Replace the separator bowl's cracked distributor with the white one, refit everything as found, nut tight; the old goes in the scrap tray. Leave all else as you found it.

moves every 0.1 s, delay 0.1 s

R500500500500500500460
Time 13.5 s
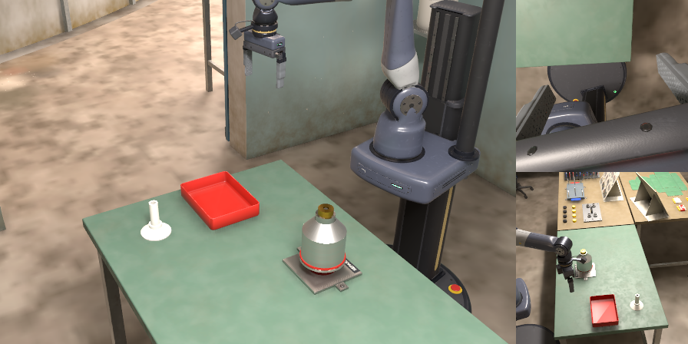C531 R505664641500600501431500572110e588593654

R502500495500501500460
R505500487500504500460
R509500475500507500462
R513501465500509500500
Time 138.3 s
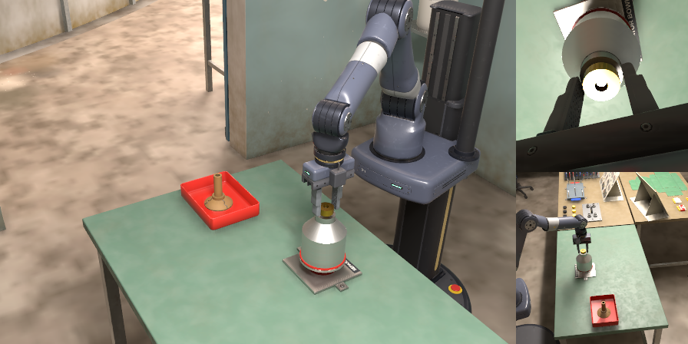C531 R540702542500600500580500560043e579610610

R500499501500441500500
R500499501500439500500
R500499501499440500500
R500499501499440500500
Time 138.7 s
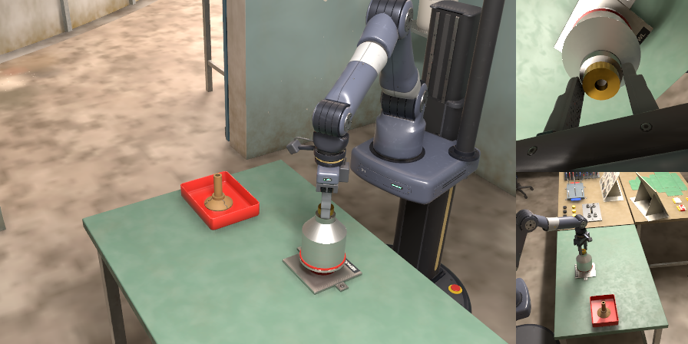C531 R539702542500600500503500600043e579610609

R500500501500441501500
R500500501500440501500
R501499501500441500500
R500499501500440500500
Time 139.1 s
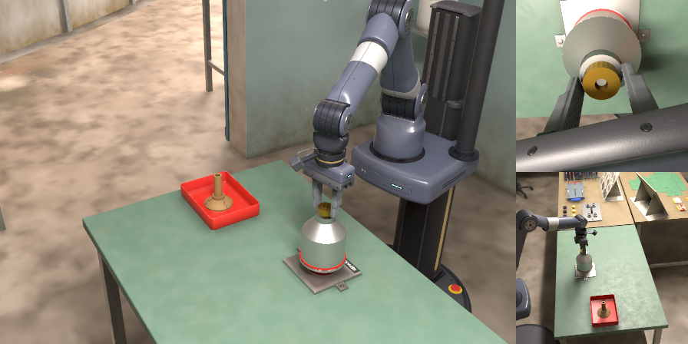C531 R540702542500600500424500565043e579610610

R500499501500440501500
R500499502500441501500
R500499501500441500500
R500499501500441500500
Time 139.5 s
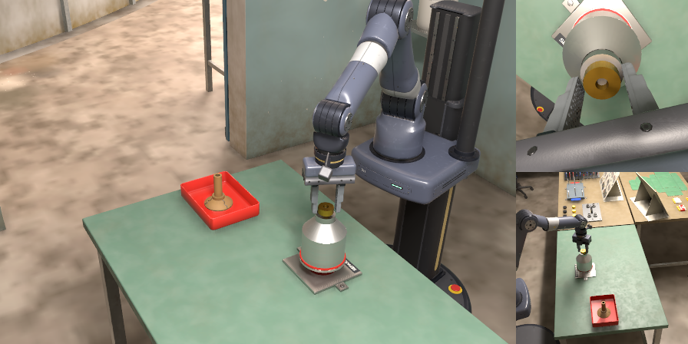C531 R540702542500600500402500480043e579610609

R500499501499441500500
R501499501499440501500
R500499501500440501500
R500499501500441501500
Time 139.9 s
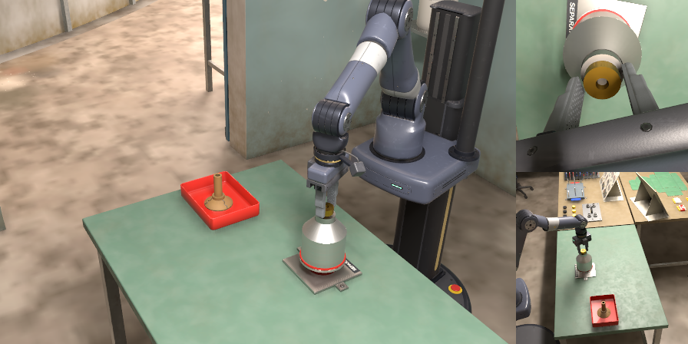C531 R540702542500600500454500411043e579610610

R500500501500441500500
R500499502500445500460
R500499502500471500460
R500499501499502500460
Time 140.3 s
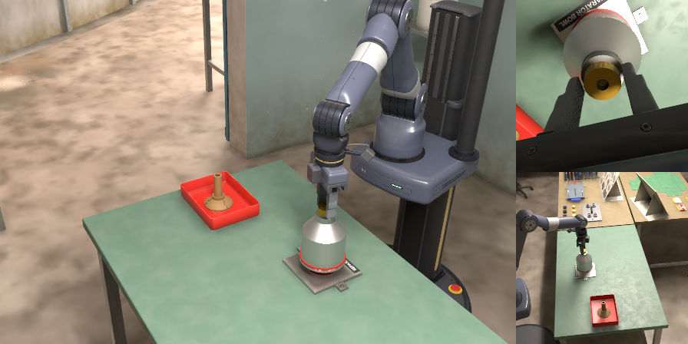C531 R540702542500600500538500407041e579610609

R500499502500531500466
R500499502500551500500
R500500502500559500500
R500500502500560499500
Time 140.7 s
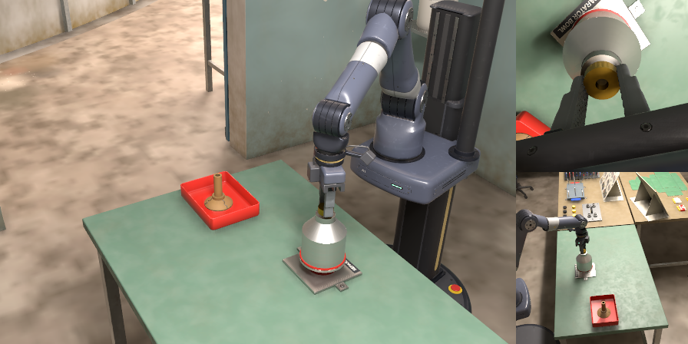C531 R540702541500600500503500400033e579610610

R500500502500561499500
R500500502500559499500
R500500502500559499500
R500500502500559499500
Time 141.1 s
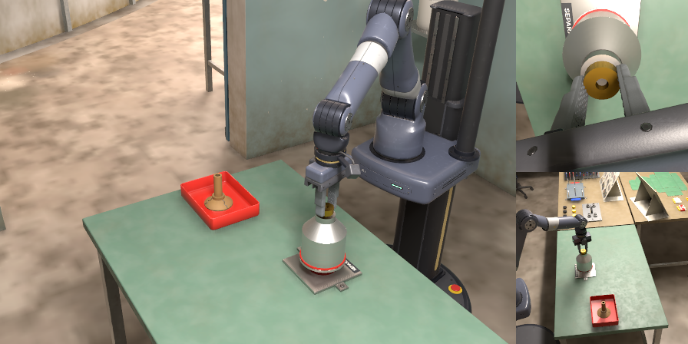C531 R540702541500600500424500435033e579610610

R500500502500561499500
R500500502500560499500
R500500502500560499500
R500500502499560499500
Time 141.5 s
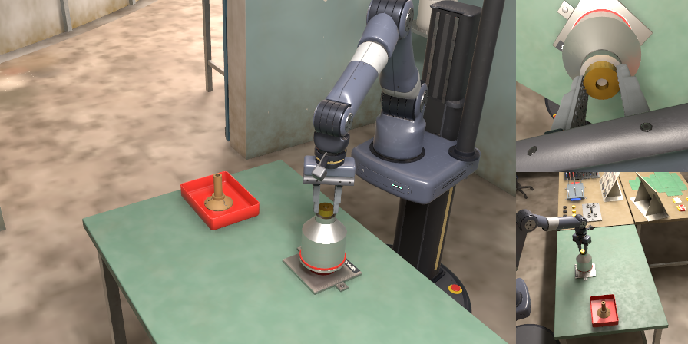C531 R540702541499600500402499519033e579610609

R500500502499559499500
R500500502499559499500
R500500502499560499500
R500500502499560499500
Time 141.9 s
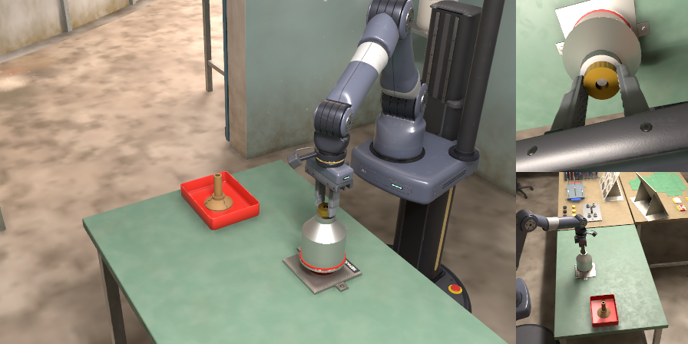C531 R539702541499600500453499588033e579610609

R500500502499560499500
R500500502499560499500
R500500502499561499500
R500500502499561499500
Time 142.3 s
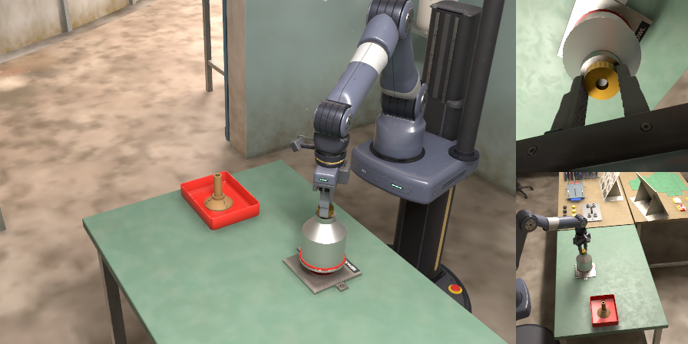C531 R540702541499600501540499592033e579610609

R500500502499560499500
R500500502499560500500
R500500502499559500500
R500500502499555500500
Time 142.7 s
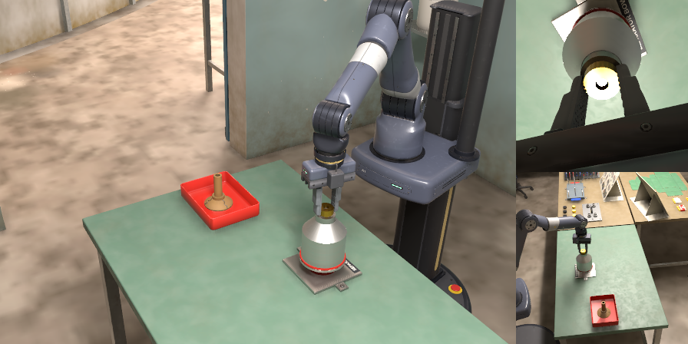C531 R540702541500600501597500525033e579610609

R500500502499535500500
R500500502500512500500
hold
hold
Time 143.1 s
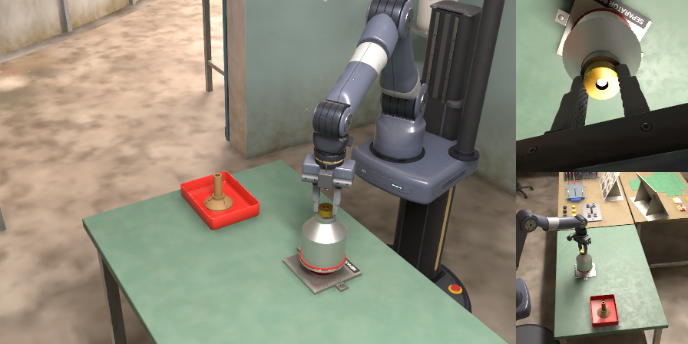C531 R540703541500600500596500473033e579610609

R500500502500494500510
R500500502500485500500
R500499501499466500500
R500499501499449500500
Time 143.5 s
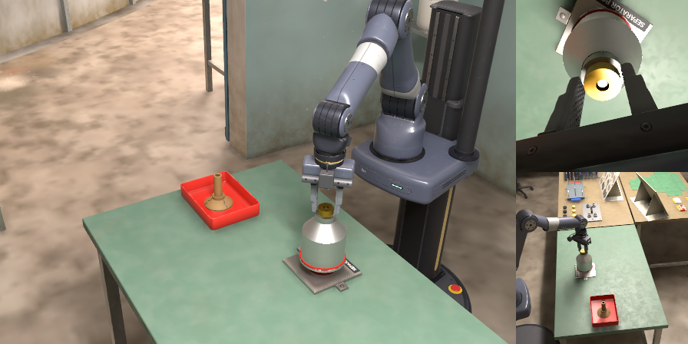C531 R539703542500600500598500482043e578610609

R500499501500442501500
R500499501500440501500
R501499501500441500500
R500499501500440500500
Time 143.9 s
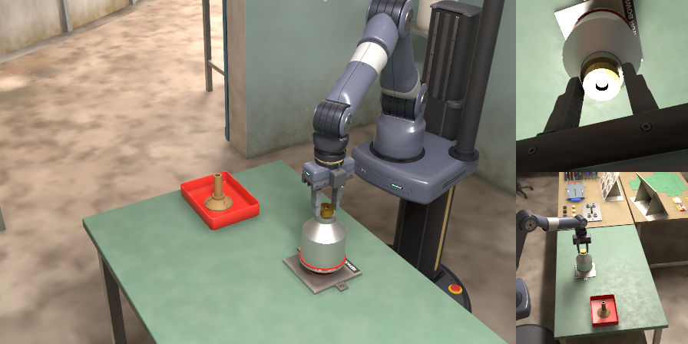C531 R540703542500600500580500560043e579610609

R500499501500441500500
R500499501499441500500
R500500501499440500500
R500499501500440501500
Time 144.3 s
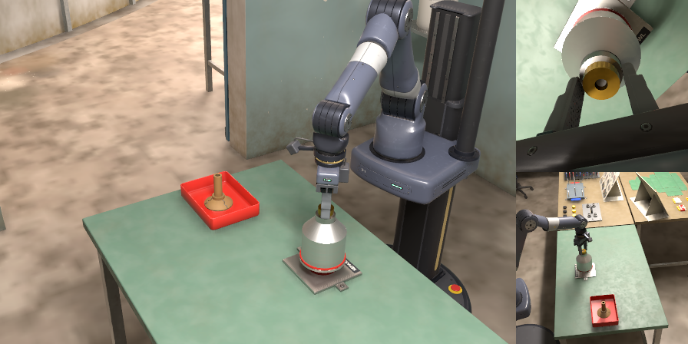C531 R540703542500600500503500600043e579610609

R500499501500440501500
R501499501500441500500
R500499501500440500500
R500499501500440501500
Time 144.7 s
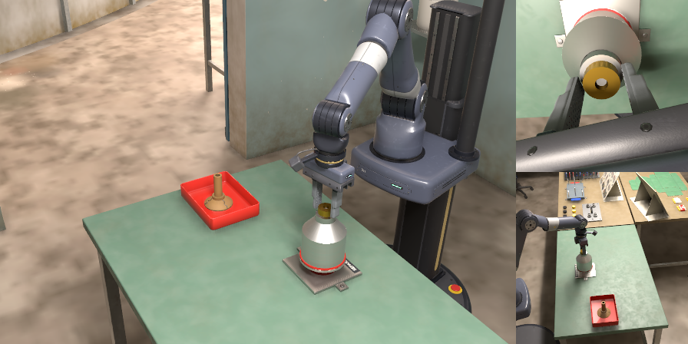C531 R540703542500600500424500565043e579610609

R500500502500440501500
R500499501500440500500
R500499501500441500500
R500499501499441500500
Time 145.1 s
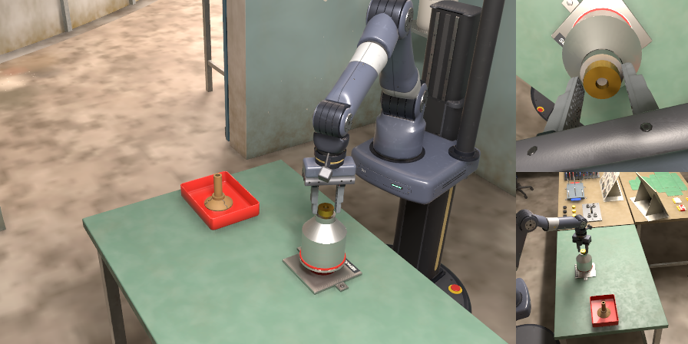C531 R540703542500600500402500481043e579610609

R501499501499441500500
R500499501500440501500
R500499501500440501500
R500499501500440500500
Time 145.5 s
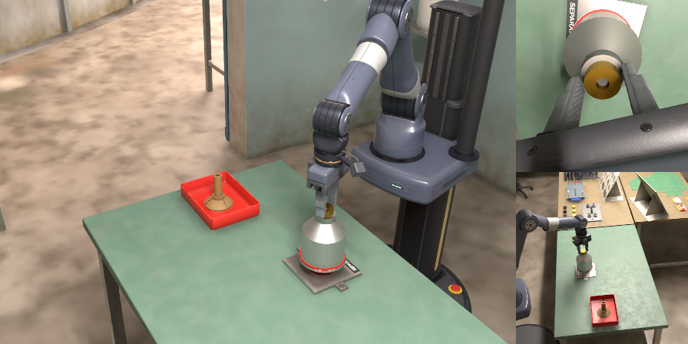C531 R540702542500600500454500411043e579610609

R500500502500441500500
R500500502499446501460
R500499501499471501460
R500499501500502500460
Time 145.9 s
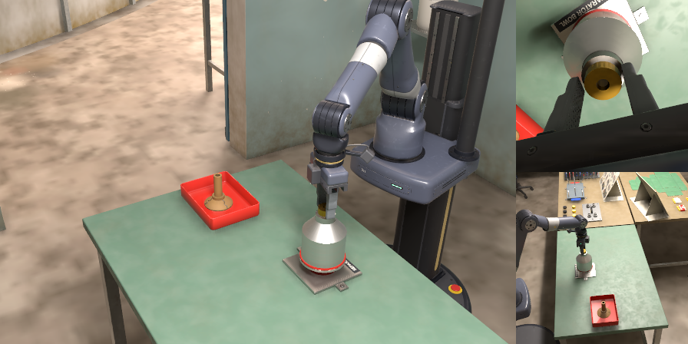C531 R540703542500600500538500407039e579610609

R500499502500531499500
R500499502500551499500
R500499502500560499500
R500499502500561499500
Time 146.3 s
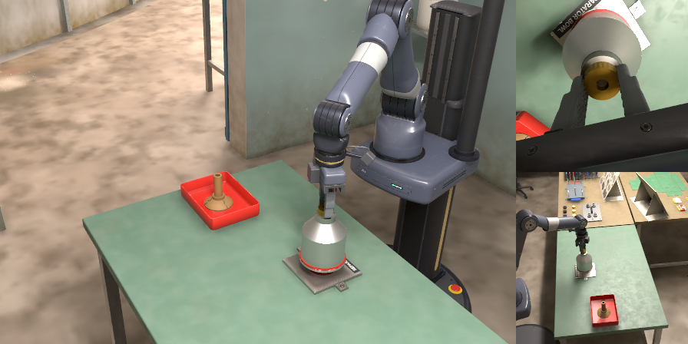C531 R540703541500600500504500400033e579610609

R500499502500561499500
R500499502500561499500
R500499502500560499500
R500499502500561499500
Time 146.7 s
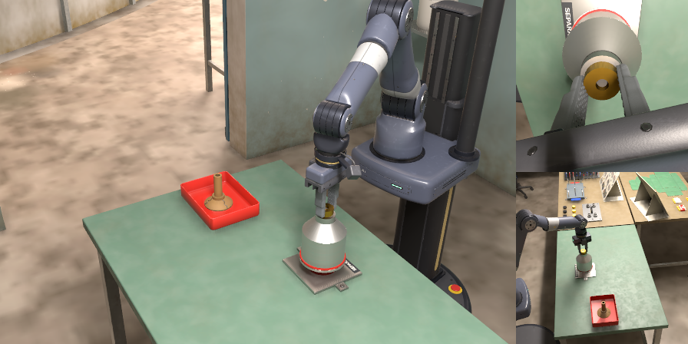C531 R540703541500600500425500434033e579610609

R500499502500561499500
R500499502500561499500
R500499502499560499500
R500499502499561499500
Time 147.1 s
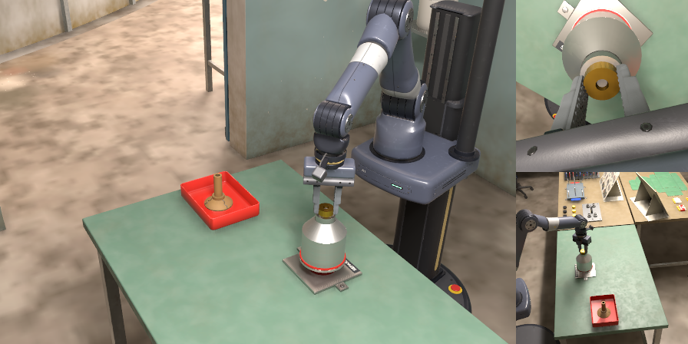C531 R540703541499600500402499518033e579610609

R501499502499560499500
R501499502499560499500
R501499502499561499500
R501499502499561499500
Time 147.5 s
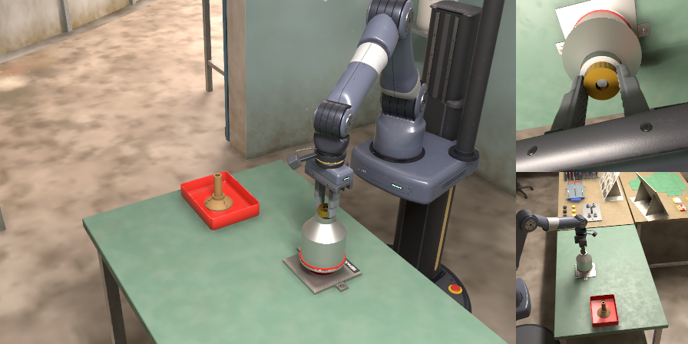C531 R539703541499600500453499588033e579610609

R501499502499561499500
R501499502499560499500
R501499502499561499500
R501500502498561499500
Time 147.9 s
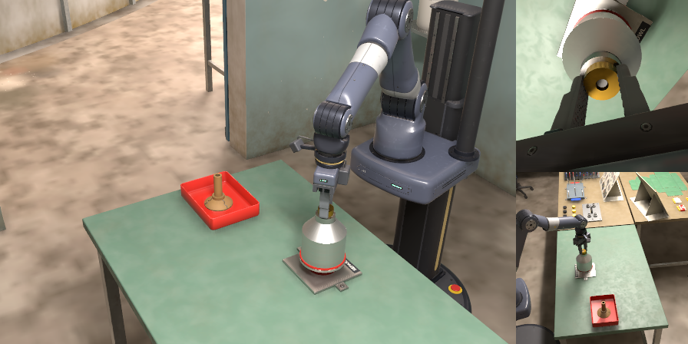C531 R539703541499600501540499592033e579610609

R501500502498561499500
R501499501499561499500
R500500501500561499500
R500500501500557499500
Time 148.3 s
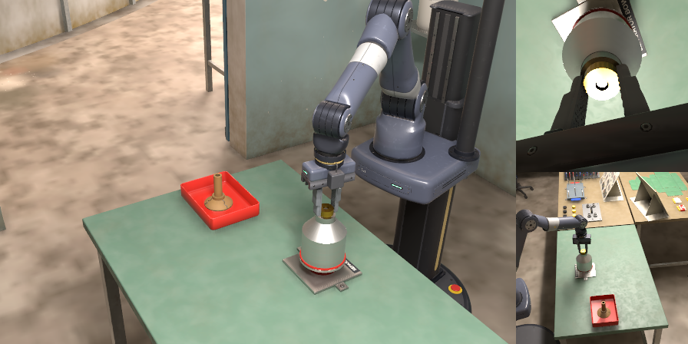C531 R540703542500600500597500526033e579610609

R500499501500535500500
hold
hold
hold
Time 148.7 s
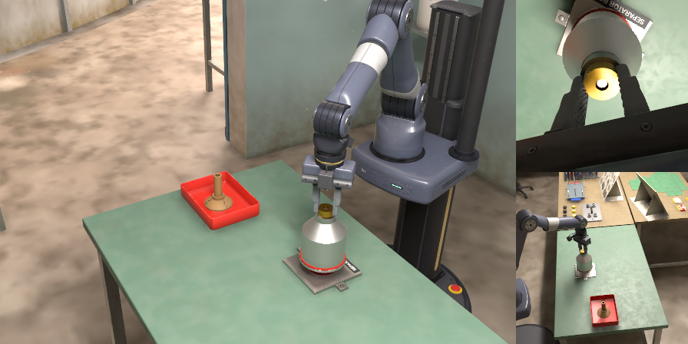C531 R540703542500600500596500472033e579610609

R500499501499494500510
R500499501499485500500
R500499502500468500500
R500499501500453500500
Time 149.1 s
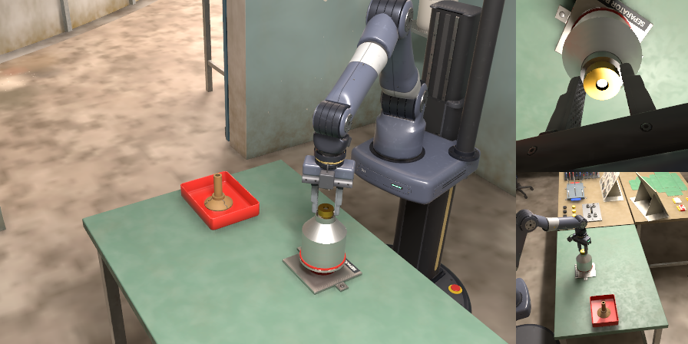C531 R540703542500600500599500483043e579610609

R500500501500446500500
R500500501500445500500
R501499501500445500500
R501499501500445500500
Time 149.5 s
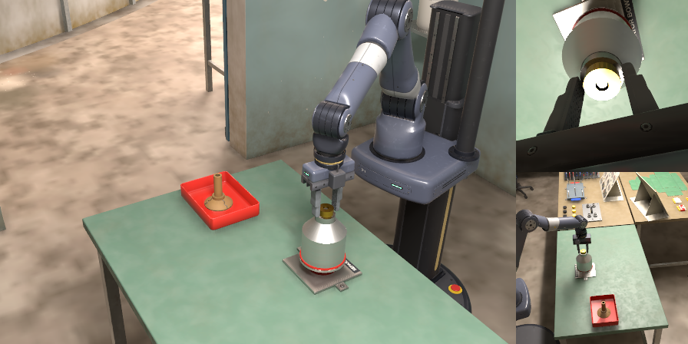C531 R539703542500600500583500556043e578610609

R500499502499445501500
R500499502499444501500
R500499501500444500500
R500499500500445500500
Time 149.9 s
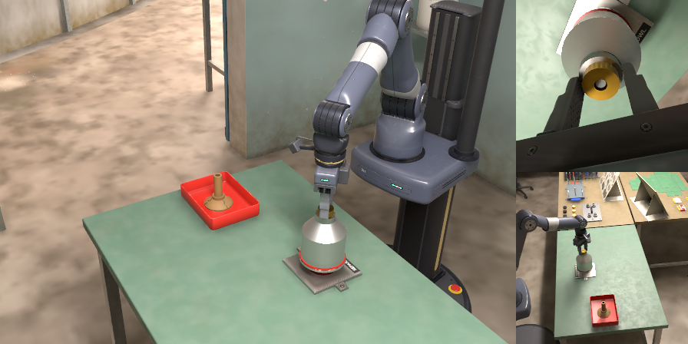C531 R540703542500600500514501599043e579610610

R500499501500444500500
R500499502500444501500
R500499501500443501500
R500499501500444500500
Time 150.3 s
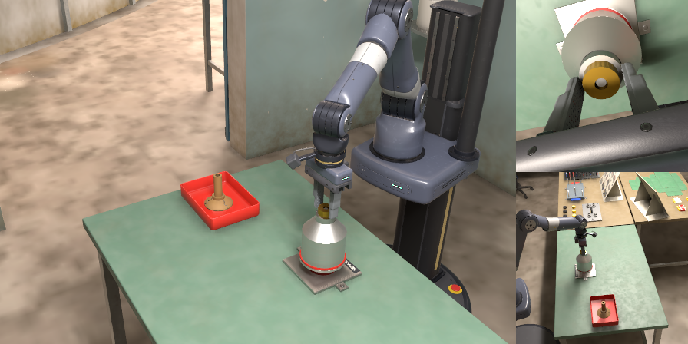C531 R540703542500600500437500577043e579610609

R500499501500445500500
R500500501500444500500
R501500501500444500500
R500499501499445500500
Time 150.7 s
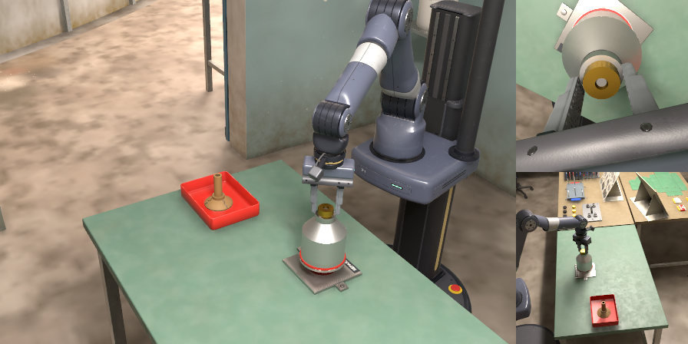C531 R540703542500600500400500504043e578610609

R500499502499444501500
R500499502500445501500
R500499501500445501500
R500499500500450500460
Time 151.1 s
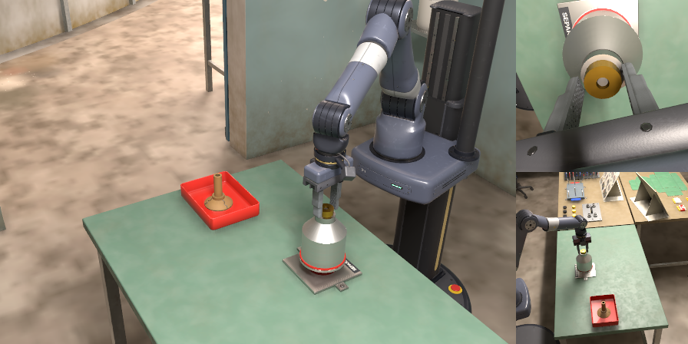C531 R540703542500600500430500429043e579610609

R500499501500474500460
R500499501500502500460
R500499502500530500466
R500500502500548500500
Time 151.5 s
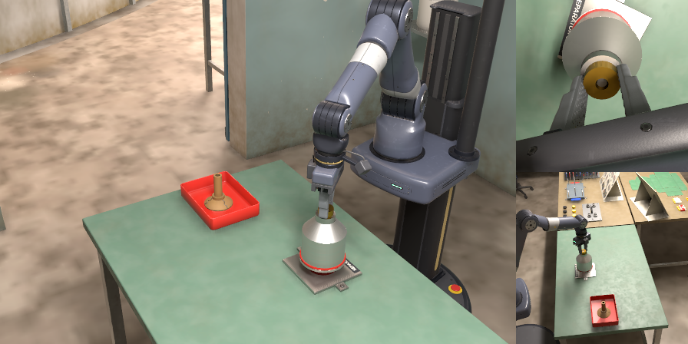C531 R539703541500600500463500407034e578610609

R501500502500556500500
R501500502500557500500
R501500502500556499500
R500500502500557499500
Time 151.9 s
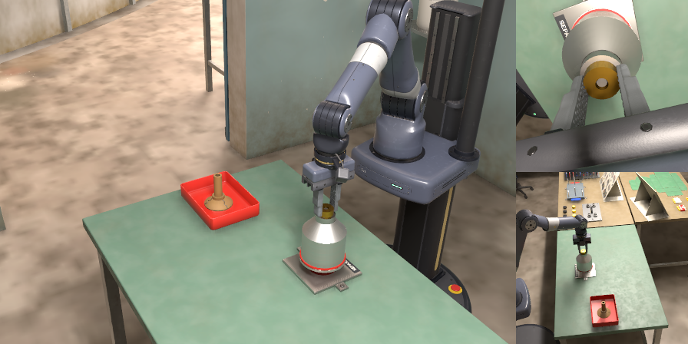C531 R540703541500600500408500460033e579610609

R500500502500556499500
R500500501500557499500
R500500501499557499500
R500500501499555499500
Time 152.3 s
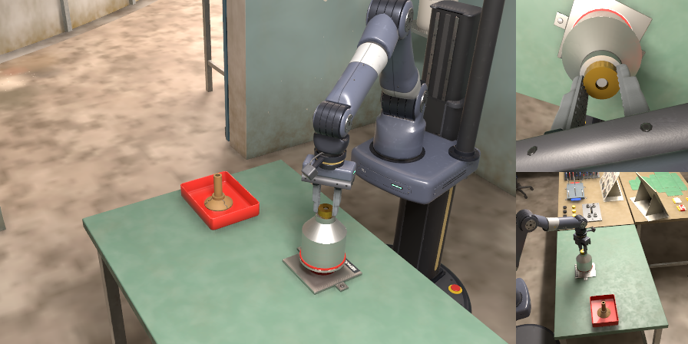C531 R540703541499600500410499543033e579610609

R500500502499549499500
R500500502499542499500
R500500502499535499500
R500500502499528499500
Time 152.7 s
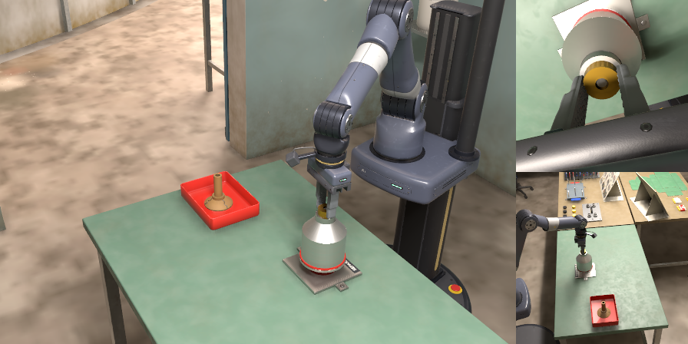C531 R540703541499600500463499593033e579610609

R500500502499523499500
R500500502499520499500
R500500502499518499500
R500500502499517499500
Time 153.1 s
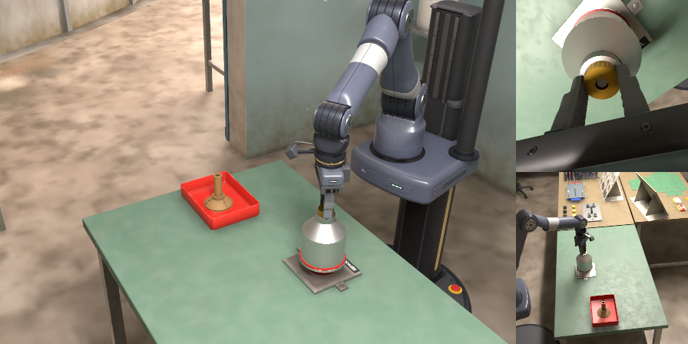C531 R540703541499600501498499600033e579610609

R500500502499517499500
R500500502499518500500
R500500502500518500500
R500500502500517500500
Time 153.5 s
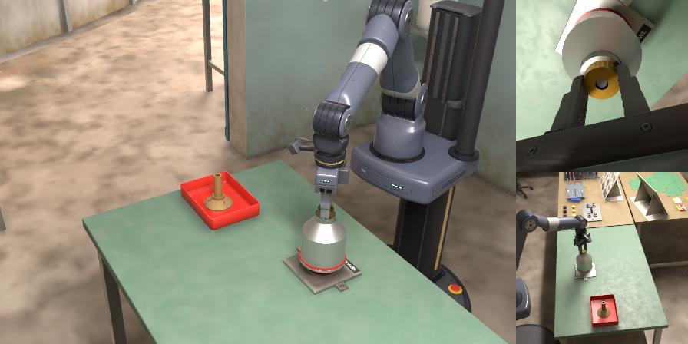C531 R540703541500600500524500597033e579610609

R500500502500513500500
R500500502500508500500
R500500502500506500500
R500500502500506500500
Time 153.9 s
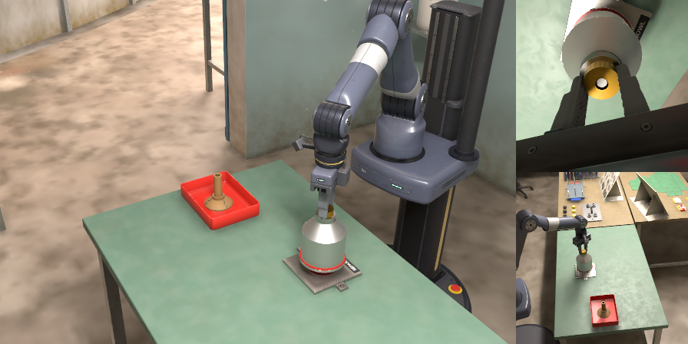C531 R540703541500600500542500591033e579610609

R500500502500507500500
R500500502500507500500
R500500502500506500500
R500500502500506500500
